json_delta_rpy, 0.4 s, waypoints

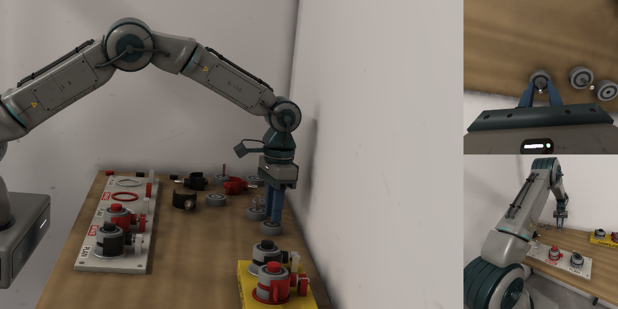R 690 74 44, 1 0 -100, -31 95 0, 27. Camera 534 -1403 543, 4 97 -24, 100 -2 8

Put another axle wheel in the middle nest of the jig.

{"arm": {"position": {"x": -3.1, "y": 0.2, "z": 7.8}, "grip": 0.00}}
